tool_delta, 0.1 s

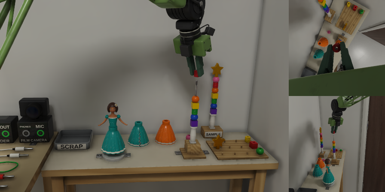R 182 183 901, 25 93 26, 72 0 -69, 20. Base. Camera 465, 0 27 96, 100 -1 0

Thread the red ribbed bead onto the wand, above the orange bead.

R499500502500500500496 B500500500
